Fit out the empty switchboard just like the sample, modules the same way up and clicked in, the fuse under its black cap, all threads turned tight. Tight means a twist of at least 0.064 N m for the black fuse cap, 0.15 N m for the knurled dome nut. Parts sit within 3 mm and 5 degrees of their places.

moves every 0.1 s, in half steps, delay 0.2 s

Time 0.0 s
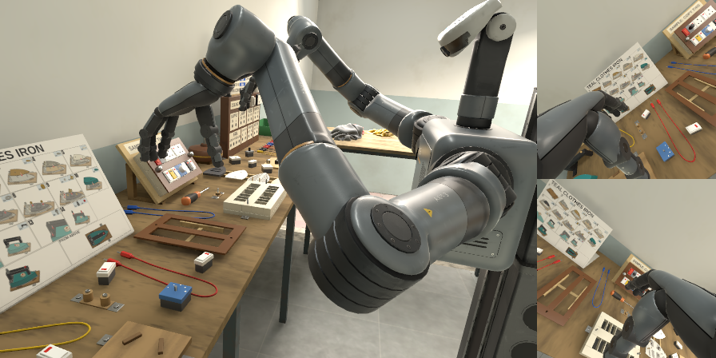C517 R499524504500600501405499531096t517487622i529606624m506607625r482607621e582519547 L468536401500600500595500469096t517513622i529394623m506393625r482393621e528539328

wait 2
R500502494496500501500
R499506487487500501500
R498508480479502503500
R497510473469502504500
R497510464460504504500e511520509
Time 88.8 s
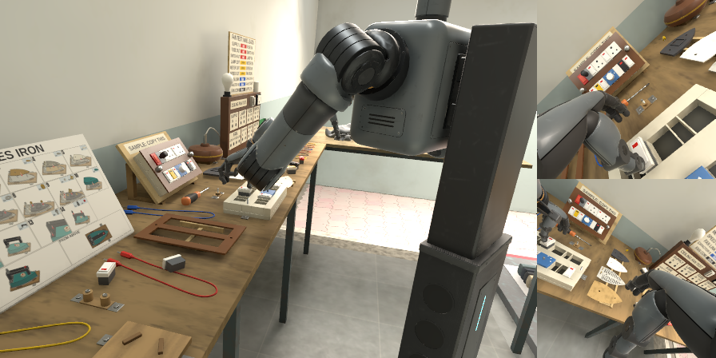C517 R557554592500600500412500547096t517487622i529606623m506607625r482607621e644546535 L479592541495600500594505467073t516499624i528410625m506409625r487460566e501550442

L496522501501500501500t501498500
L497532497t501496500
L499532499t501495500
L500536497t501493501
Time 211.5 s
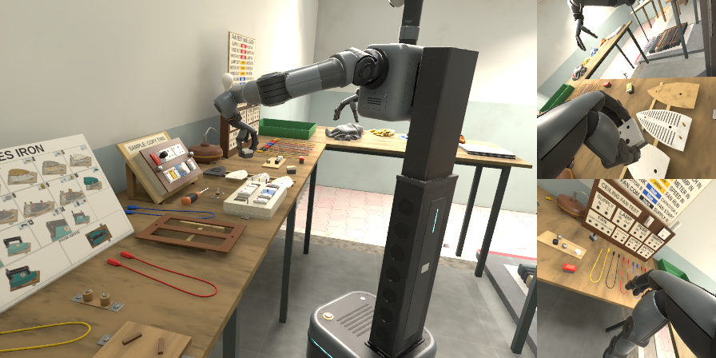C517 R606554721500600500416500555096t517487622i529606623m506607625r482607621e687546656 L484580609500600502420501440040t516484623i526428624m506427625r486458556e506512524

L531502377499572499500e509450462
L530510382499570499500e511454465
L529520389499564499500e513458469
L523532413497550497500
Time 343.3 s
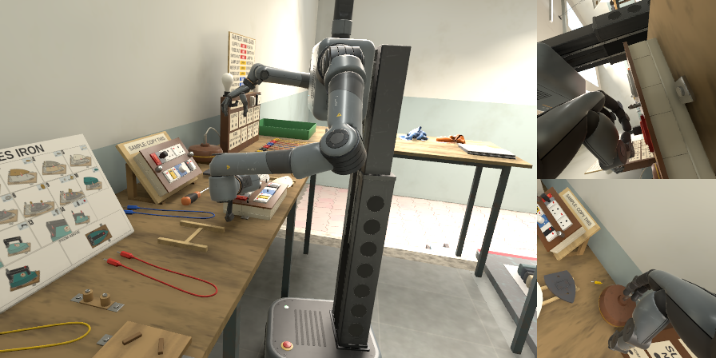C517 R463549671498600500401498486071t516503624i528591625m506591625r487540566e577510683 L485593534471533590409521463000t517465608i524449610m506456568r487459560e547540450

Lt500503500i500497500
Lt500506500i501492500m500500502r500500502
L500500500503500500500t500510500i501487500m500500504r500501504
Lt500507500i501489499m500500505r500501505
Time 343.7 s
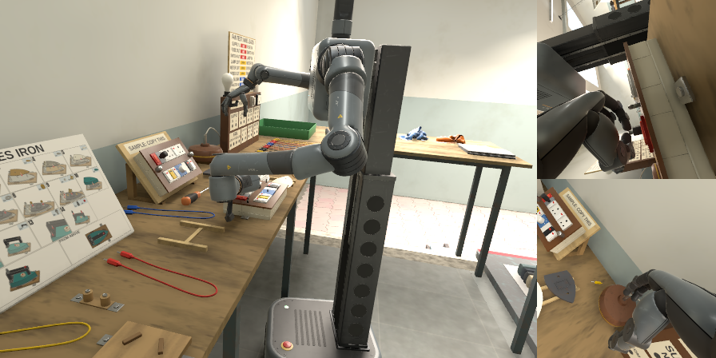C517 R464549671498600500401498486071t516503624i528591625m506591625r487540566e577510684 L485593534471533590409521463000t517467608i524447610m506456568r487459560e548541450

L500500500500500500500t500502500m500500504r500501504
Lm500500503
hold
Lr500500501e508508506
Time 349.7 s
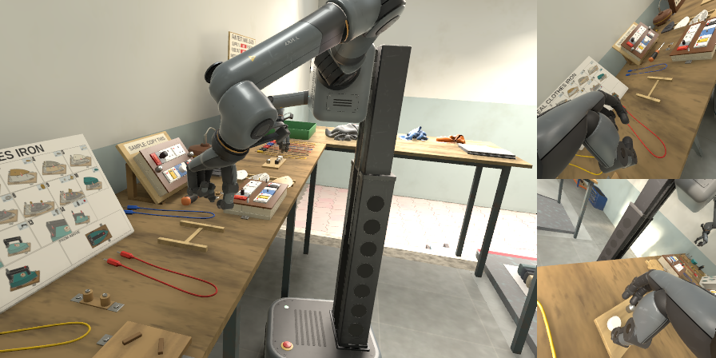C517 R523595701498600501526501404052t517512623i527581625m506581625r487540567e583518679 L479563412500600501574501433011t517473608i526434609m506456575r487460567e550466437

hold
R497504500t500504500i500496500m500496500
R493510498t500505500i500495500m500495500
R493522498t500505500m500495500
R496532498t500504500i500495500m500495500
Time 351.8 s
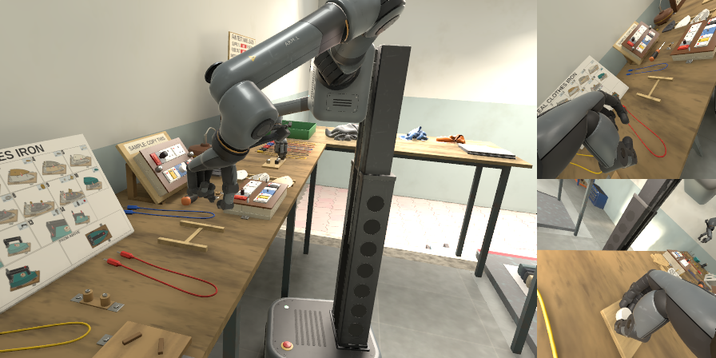C517 R522606701498600501526501404019t517526624i525561624m506563625r487540566e579524678 L479564412500600501574501433011t517473608i526434609m506456575r487460567e550466437

R500452500r500500497
R497430497t501512497m500493497
R484418488i500494498r500500497e514462509
R463416477500498500500t501514497i499493498m500492497e498450518
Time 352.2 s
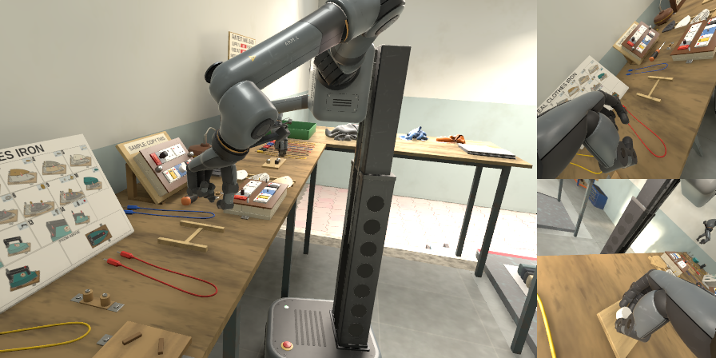C517 R522600701498600501526501404018t517527623i525561625m506563625r487540562e581521679 L479563412500600501574501433011t517473608i526434609m506456575r487460567e550466437

R432432456500496500500t501515496m500491497r500500497e472454526
R406454437499494499500r500501497e448478523
R394474423499492499500
R393490416499490501500
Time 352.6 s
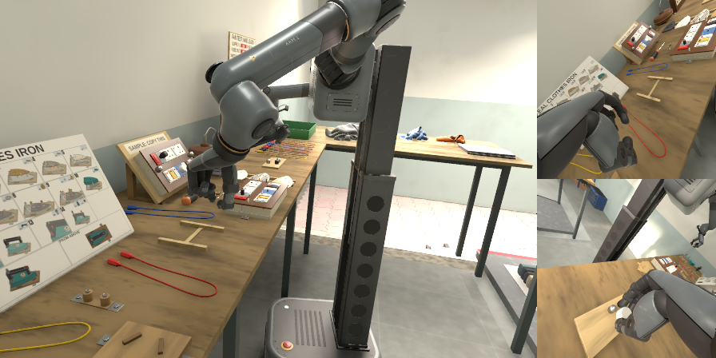C517 R513583695498600502528502404018t517527623i525561625m506563625r487540559e580511682 L479564412500600501574501433011t517473608i526434609m506456575r487460567e550466437

R400500412499490501500r500501499
R408500411499492501500
R417500410499492501500
R427500409499492501500
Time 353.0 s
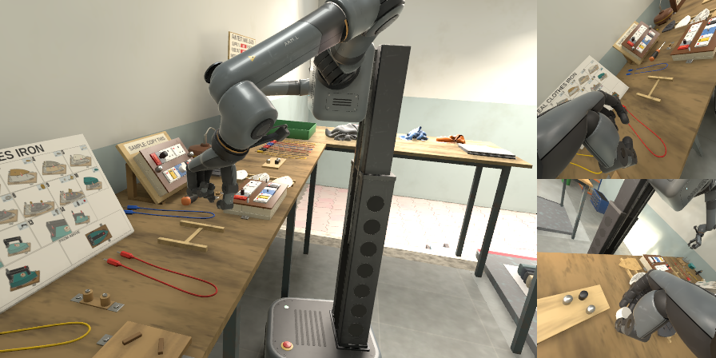C517 R491579677499600501535501406017t517528623i525561625m506562625r487541557e564514685 L479564412500600501574501433011t517473608i526434609m506456575r487460567e550466437

R436500407500492503500
R443500406500492503500
R455500403499490501500
R463500404500490500500
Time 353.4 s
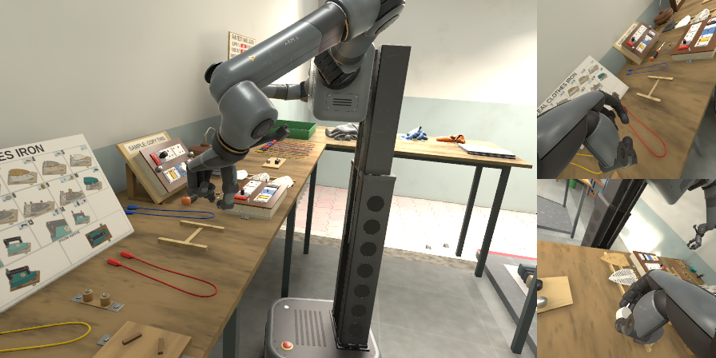C517 R474579656499600500540501408017t517528623i525561625m506562625r487542556e548522682 L479564412500600501574501433011t517473608i526434609m506456575r487460567e550466437

R473500403500492500500
R480500401499492501500
R490500400499492501500
R499500398499492501500
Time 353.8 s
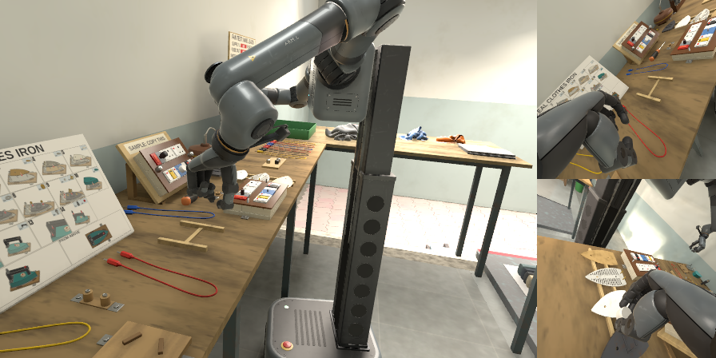C517 R466579635499600500547501411017t517528623i525561625m506562625r487542556e536529677 L479564412500600501574501433011t517473608i526434609m506456575r487460567e550466437

R507500398499492501500
R514498397499490501500
R526498395500490500500
R534500395500492500500
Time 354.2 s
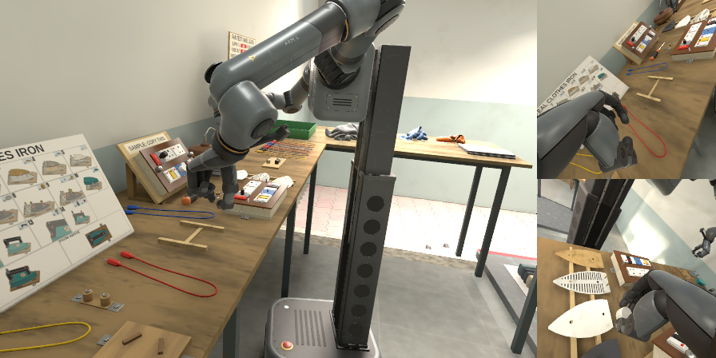C517 R465579612499600500552500415017t517528623i525561625m506562625r487542556e528534670 L479564412500600501574501433011t517473608i526434609m506456575r487460567e550466437

R543500393499492501500
R551500390499492501500
R561500389500492500500
R568500388500492500500
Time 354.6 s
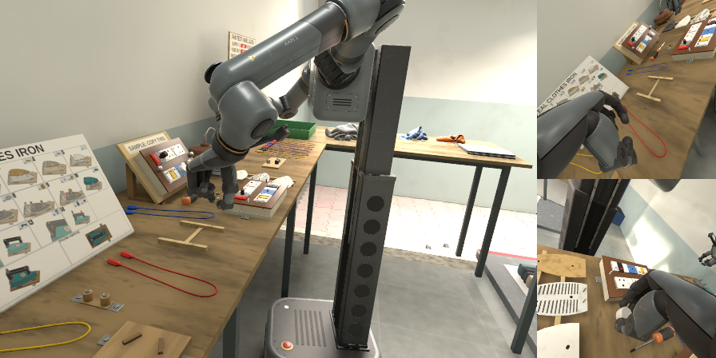C517 R472579588499600500558501419017t517528623i525561625m506562625r487542556e523540662 L479564412500600501574501433011t517473608i526434609m506456575r487460567e550466437

R577500389499490501500
R585504389497490500500
R585516397497492500500
R577528413500494500500
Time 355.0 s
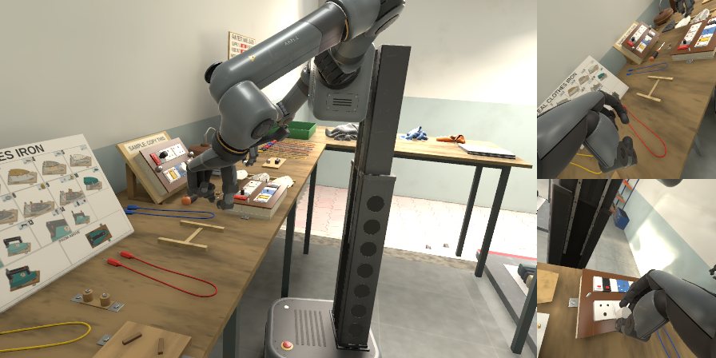C517 R487580563499600500563501423017t517528623i525561625m506562625r487542556e519546651 L479564412500600501574501433011t517473608i526434609m506456575r487460567e550466437

R556540440500496500500
R531548466
R513540488
R504524499
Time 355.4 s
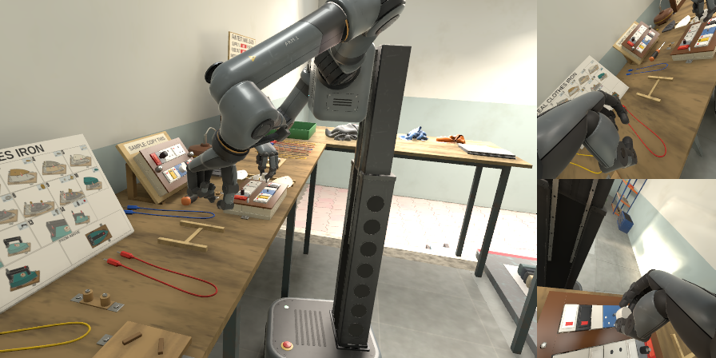C517 R504586544499600500567501426017t517528623i525561625m506562625r487542556e519552640 L479564411500600501574501433011t517473608i526434609m506456575r487460567e550466437

R501512501
hold
hold
hold
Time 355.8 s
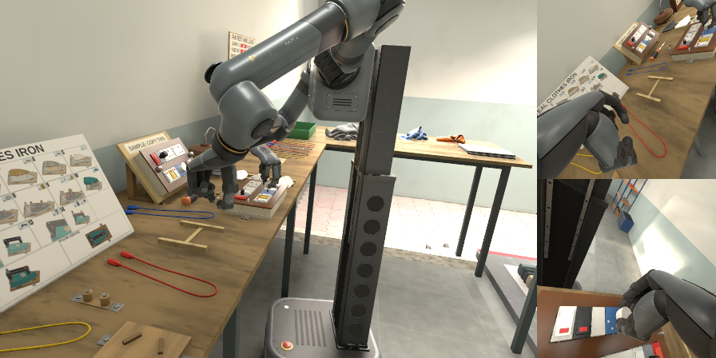C517 R506592542499600500567500426017t517528623i525561625m506562625r487542556e520553639 L479563412500600501574501433011t517473608i526434609m506456575r487460567e550466437

R499502501496498501500
R500504503494498503500
R501504501496500501500
hold
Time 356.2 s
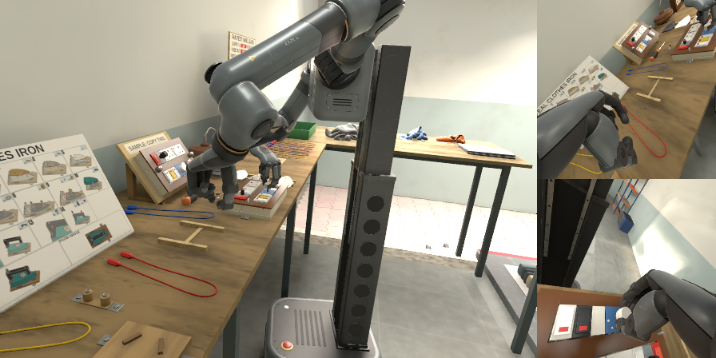C517 R505592542498600498568499427017t517528623i525561625m506562625r487542556e521553640 L479564411500600501574501433011t517473608i526434609m506456575r487460567e550466437

hold
R499502501
R499504501
R500506500
R501508501m500491496r500501500
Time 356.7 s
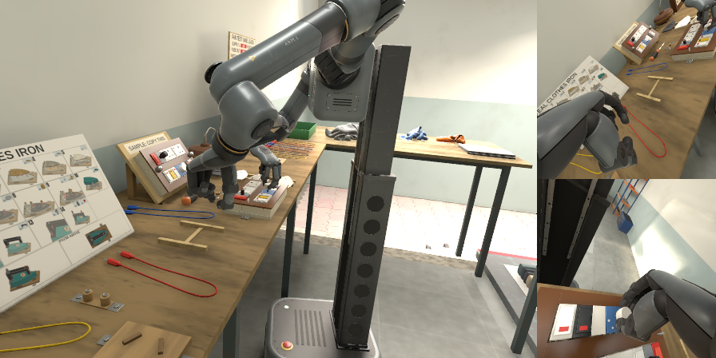C517 R505593542498600496568499427017t517528623i525561625m506562625r487542556e522553640 L479564412500600501574501433011t517473608i526434609m506456575r487460567e550466437

R501506501500496500500
R500506500500472500500
R499504501500444500500
R499504501500424500500e437478452
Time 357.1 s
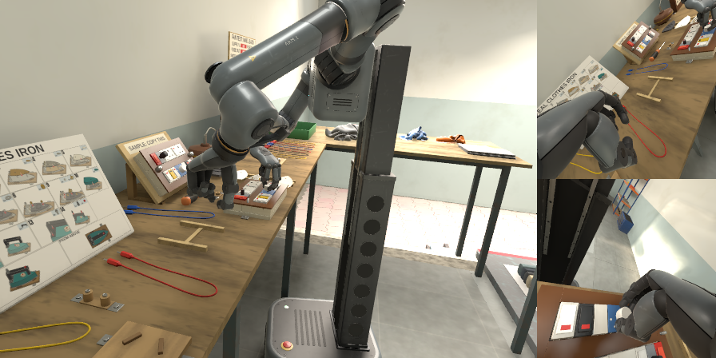C517 R506594542498600496569499427017t517528623i525561625m506562625r486543556e522553640 L479563412500600501574501433011t517473608i526434609m506456575r487460567e550466437

R497504500500412500500
R497502500500418500500
R499500501500432500500
R500502500501460499500
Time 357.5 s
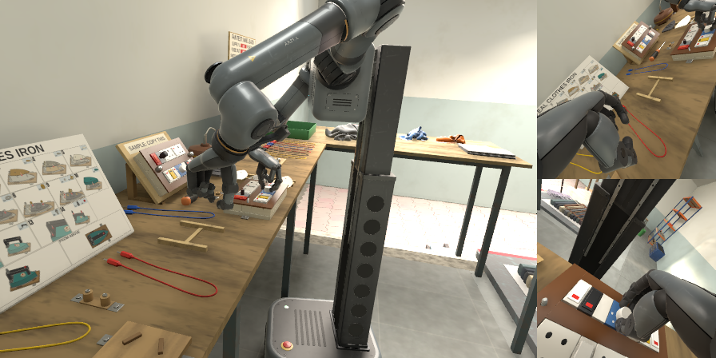C517 R505595542499600496596499473017t517528623i525561625m506562625r486543556e509548631 L479564412500600501574501433011t517473608i526434609m506456575r487460567e550466437

R500502500
hold
hold
R500500500t501508498i500496499m500495498
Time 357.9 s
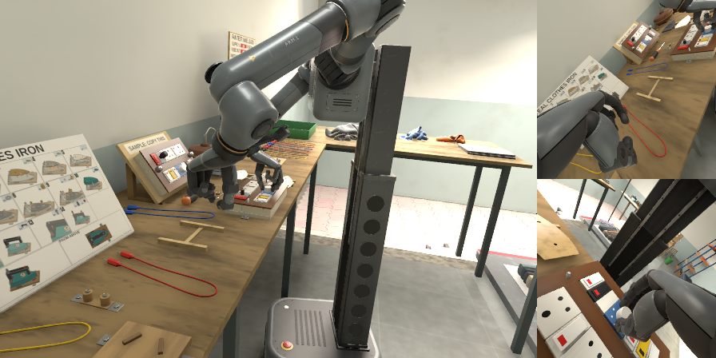C517 R505596542501600497600499505017t517527623i525561625m506562625r486543556e503545623 L479564411500600501574501433011t517473608i526434609m506456575r487460567e550466437

R500498500t501500500i500501500m500499500
R500496500t500499500m500501500
R500494500t500499500i500502500m500502500
R500494500t499498500i500502500m500502500
R500494500t500498500i500503500m500503500e490490504
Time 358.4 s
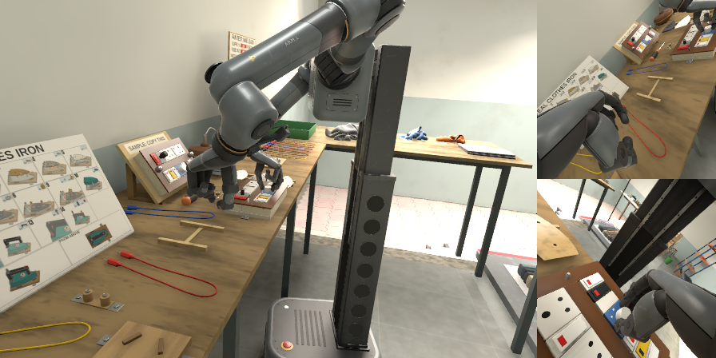C517 R505595542501600497600499505020t518526624i525562625m506563625r486543556e503545624 L479564412500600501574501433011t517473608i526434609m506456575r487460567e550466437

R500484503t499492500i501511500m500510500r500499504e480478508
R501474501t499489500i501514500m500513500r500499505e481480506
R508470500500500497500t499492500r500499505
R516474499502500496500r500499505
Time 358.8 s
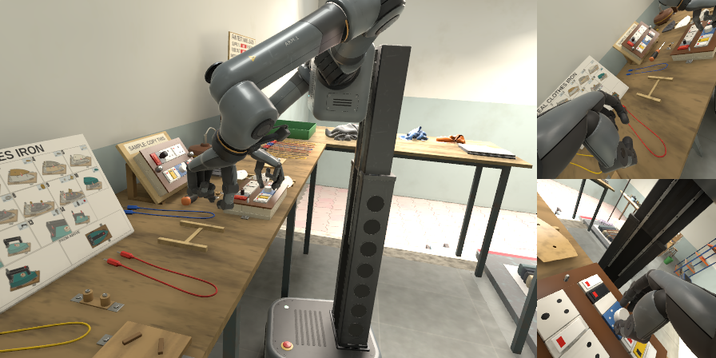C517 R505593542501600497600499505027t517523624i525566625m506567625r486543557e500542624 L479563412500600501574501433011t517473608i526434609m506456575r487460567e550466437

R527484497503500494500r500499505
R533494497505500493500r500499504
R526504498503500494500
R513512499
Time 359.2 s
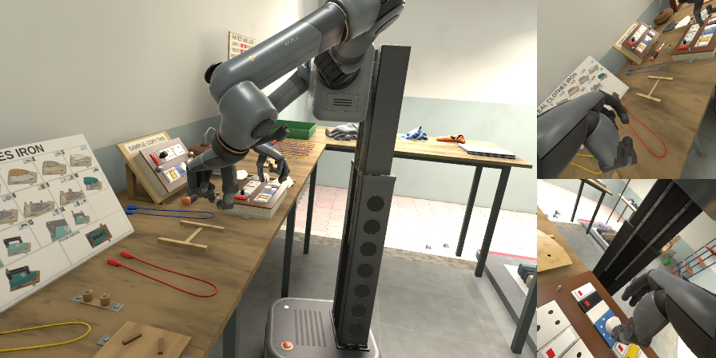C517 R509588542504600498600497505046t516515624i526578625m506578625r487541564e500541624 L479564412500600501574501433011t517473608i526434609m506456575r487460567e550466437

R504520502r500500501
R501526501
R500522500
R500516500t500501500
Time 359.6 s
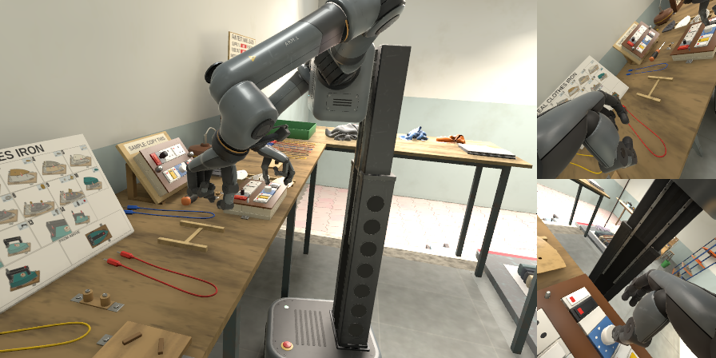C517 R513590542506600499600494505046t516515624i526578625m506578625r487541566e501543624 L479564412500600501574501433011t517473608i526434609m506456575r487460567e550466437

hold
R501514501t499502500
R501514501
hold
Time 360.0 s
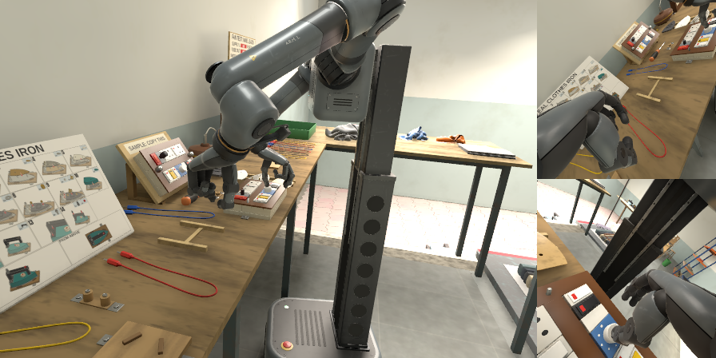C517 R512592542504600499600496505047t517514623i526578625m506578625r487541567e501543624 L479563412500600501574501433011t517473608i526434609m506456575r487460567e550466437

R501512501
R501506501
R501498501
R501488501t499502501
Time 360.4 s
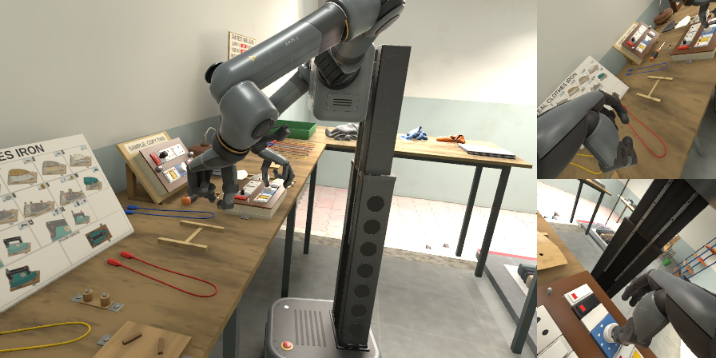C517 R512592542504600499600496505046t517515623i526578625m506578625r487541567e501543624 L479564412500600501574501433011t517473608i526434609m506456575r487460567e550466437

R501482501
R500484500500500497500
R503492500t500499500
hold
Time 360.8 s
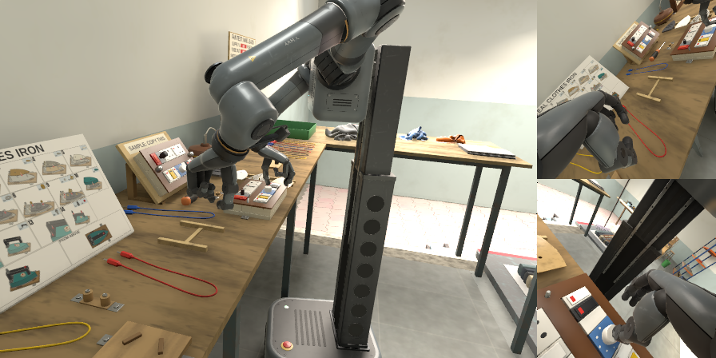C517 R513589542506600499600494505045t516516624i526578625m506578625r487541567e501543624 L479564411500600501574501433011t517473608i526434609m506456575r487460567e550466437

R506500500
R503506500
R500512500
R500518500
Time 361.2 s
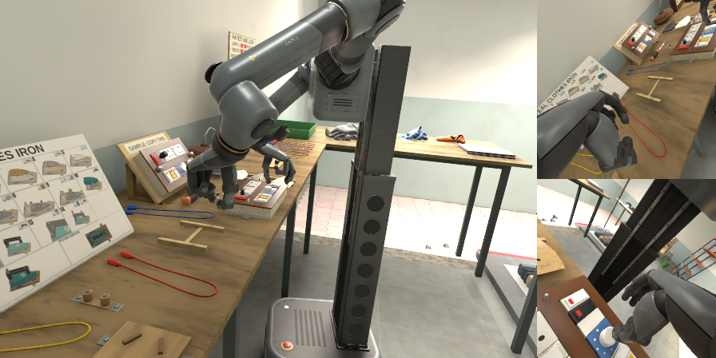C517 R513588542506600499600494505046t516515624i526578625m506578625r487541567e501543624 L479563412500600501574501433011t517473608i526434609m506456575r487460567e550466437

R501522501
R500520500
R501520501
R501520501
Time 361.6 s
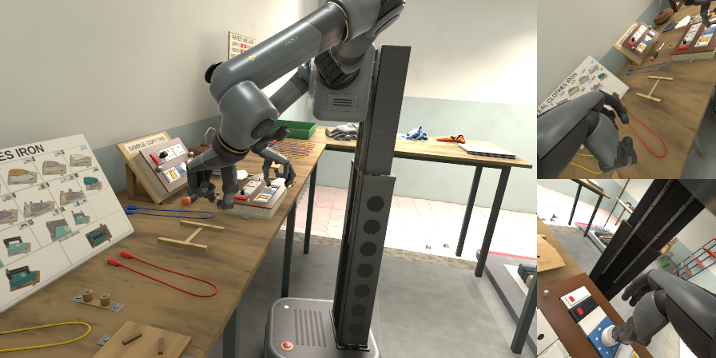C517 R513591542506600499600494505046t517515624i526578625m506578625r487541567e501543624 L479563412500600501574501433011t517473608i526434609m506456575r487460567e550466437

Rt499501500
hold
hold
R500508503
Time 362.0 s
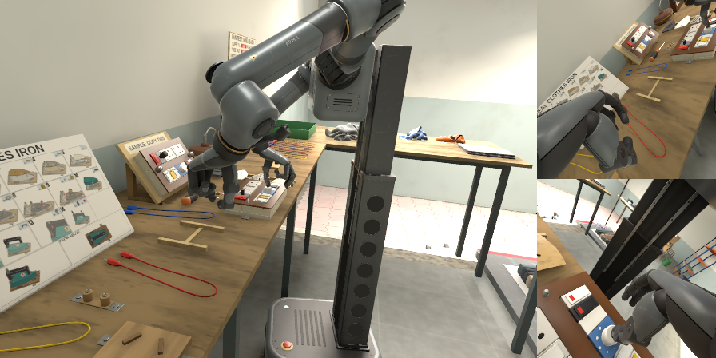C517 R513592542504600499600496504046t518515624i526578625m506578625r487541567e501543624 L479563412500600501574501433011t517473608i526434609m506456575r487460567e550466437

R500492503
R499464501t499501500e489488502
R500436500e469466504
R501430501t501500500e467462503 L501498501
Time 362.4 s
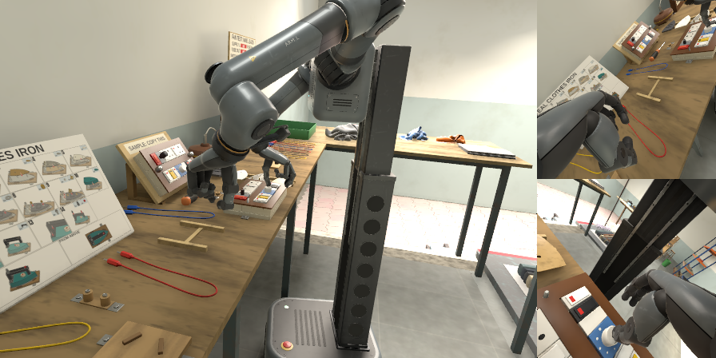C517 R513590542505600499600495505045t516516624i526578625m506578625r487541567e501543624 L479564411500600501574501433011t517473608i526434609m506456575r487460567e550466437

R501436501500500500500t501499500
R501454501500500508500
R503472500500500511500
R501486499500500508500
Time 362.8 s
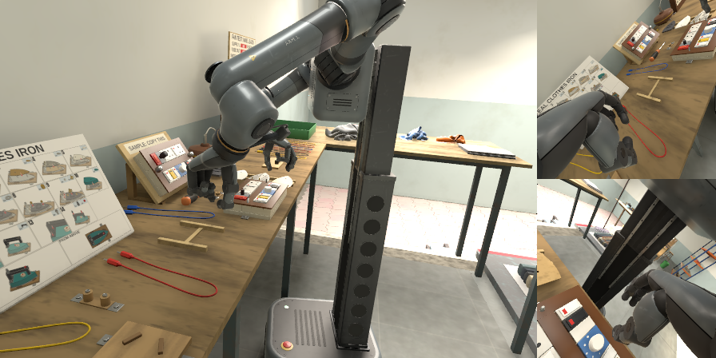C517 R514576542505600499600495505045t517516624i526578625m506578625r487541567e495537625 L479563412500600501574501433011t517473608i526434609m506456575r487460567e550466437

hold
hold
B499500500
B492500504
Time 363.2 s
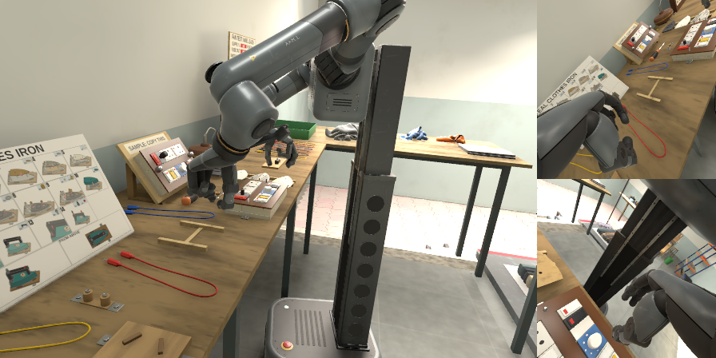C517 R514573542499600499600501505046t517515624i526578625m506578625r487541567e494535625 L479563412500600501574501433011t517473608i526434609m506456575r487460567e550466437

B479500510
B465499516
B453499522
L516496496 B445499524
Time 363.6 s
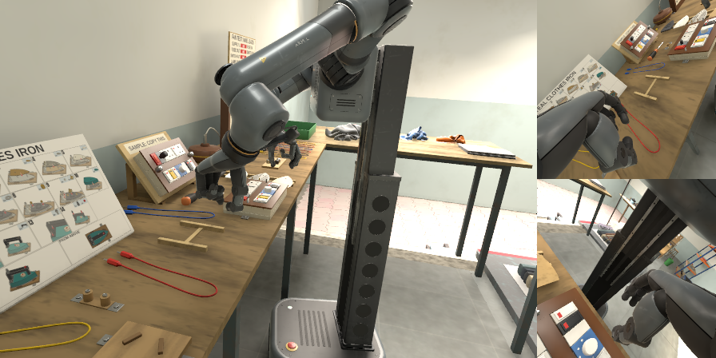C517 R519574541500600498600500506046t517515624i526578625m506578625r487541567e498535624 L486564410501600501575500434011t517473608i526434609m506456575r487460567e556466437

L510496499 B443499525
B446499525
B452499522
B462499516
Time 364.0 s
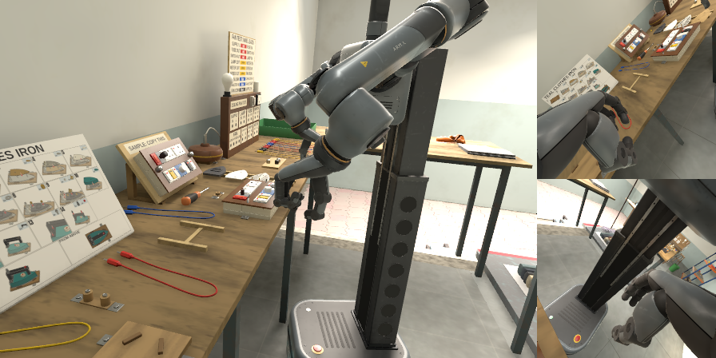C517 R547573537499600499599501514046t517515624i526578625m506578625r487541567e516535618 L524563403500600501580501440011t517473608i526434609m506456575r487460567e588466436

L493502501 B475500510
B489500503
hold
R490502501
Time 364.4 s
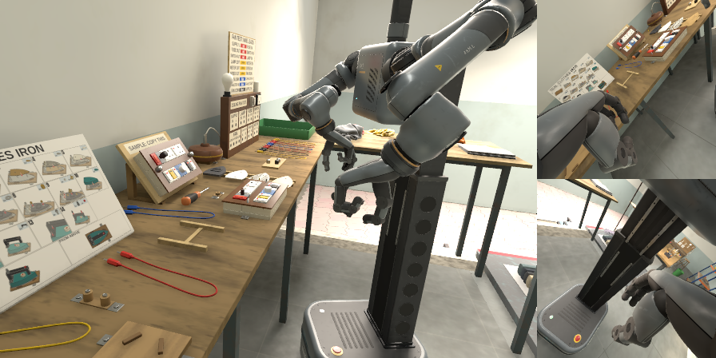C517 R563573536499600498598501519046t517515624i526578625m506578625r487541567e530535615 L547563402499600501583501444011t517473608i526434609m506456575r487460567e612466437

hold
hold
hold
hold
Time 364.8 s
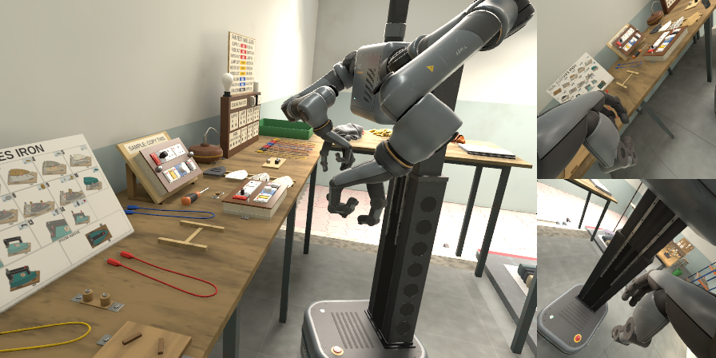C517 R561573536500600498598500518046t517515624i526578625m506578625r487541567e530535615 L544564402500600501583500444011t517473608i526434609m506456575r487460567e612466437

hold
hold
L499500501
R500500503
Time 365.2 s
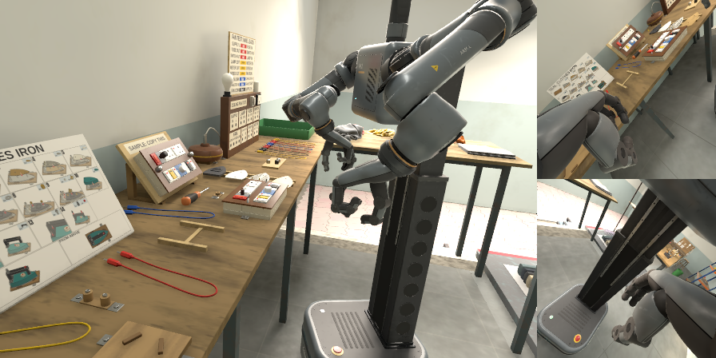C517 R561573536500600498598501518046t517515624i526578625m506578625r487541567e530535615 L545563402500600501583501444011t517473608i526434609m506456575r487460567e612466437

R487500512
R465500524500502500500e485476530
R433502548500506500500e478458556
R404504570500506500500e487462574
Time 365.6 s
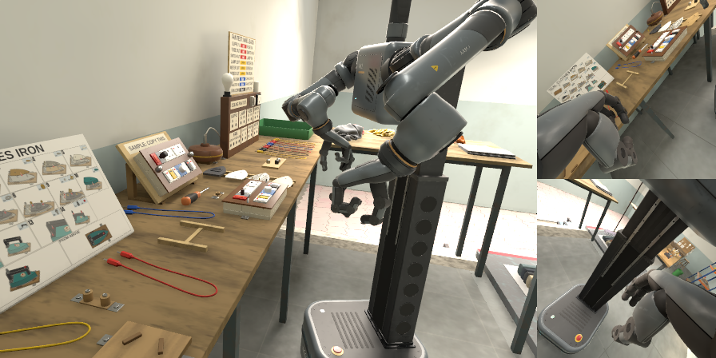C517 R559573538500600498598501518046t517515624i526578625m506578625r487541567e530535616 L545563402500600501583501444011t517473608i526434609m506456575r487460567e612466437

R393504585500508500500
R391504592500508500500
R397504595500508500500e498446575
R403504595503508500500e499442566 L501500499
